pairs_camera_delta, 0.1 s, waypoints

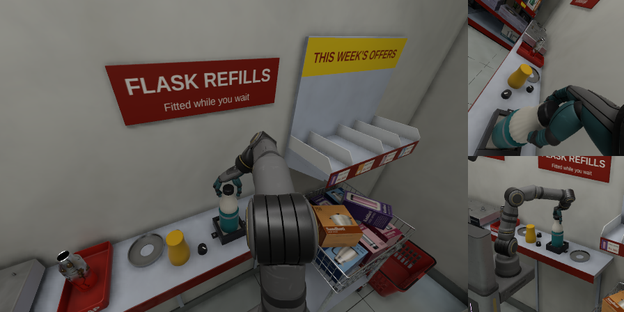R -18 131 632, 2 84 54, -100 -1 4, 49, tips 13 8 104, 18 70 105, 3 70 105. Base. Camera 653, 0 -84 -54

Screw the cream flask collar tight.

position x=-1 y=+0 z=+0 rotation rx=-0.3 ry=-32.9 rz=-19.8 grip=+1 thumb thumb_x=+0 thumb_y=-1 thumb_z=+0 index index_x=+0 index_y=+0 index_z=+0 middle middle_x=+0 middle_y=+0 middle_z=+0
